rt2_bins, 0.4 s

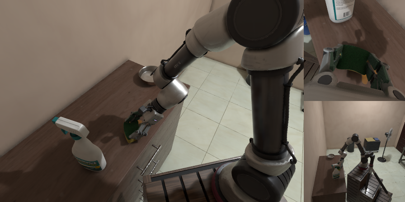R 565 256 36, -5 68 -73, 100 8 1, 72. Camera 161 283 659, 65 -17 -74, -21 -98 3

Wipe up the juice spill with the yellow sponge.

0 164 140 128 128 128 128 95
